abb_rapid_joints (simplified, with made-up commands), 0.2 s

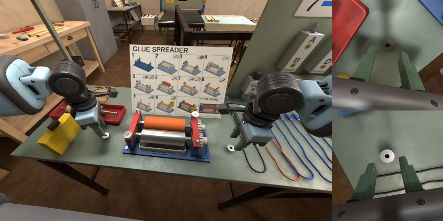R joints 123 50 -92 121 92 -90 -20, 438 -211 63, 1 -1 -100, 100 0 1, 37. L joints 129 59 -100 120 94 -87 -5, 443 275 63, 0 1 -100, -90 -43 0, 37. Torso joints 377. Base. Head 6 46. Camera 206 8 430, 69 7 -72, 10 -100 0
T_ROB_R: MoveAbsJ [123.2,50.2,-92.2,120.7,92.1,-89.7,-19.5], v10, fine, tool0;
T_ROB_R: g_MoveTo 36.9;
T_ROB_L: MoveAbsJ [129.3,59.4,-99.5,119.5,94.1,-87.1,-4.9], v10, fine, tool0;
T_ROB_L: g_MoveTo 37.2;
Set_torso [376.6];
Set_base [0.0,0.0,0.0];
Set_head [5.7,45.8];

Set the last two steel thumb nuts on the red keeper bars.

T_ROB_R: MoveAbsJ [122.7,50.3,-92.3,121.0,91.5,-89.4,-21.7], v20, fine, tool0;
T_ROB_L: MoveAbsJ [128.9,59.4,-99.6,119.5,93.8,-86.9,-2.6], v20, fine, tool0;
T_ROB_L: g_MoveTo 37.7;
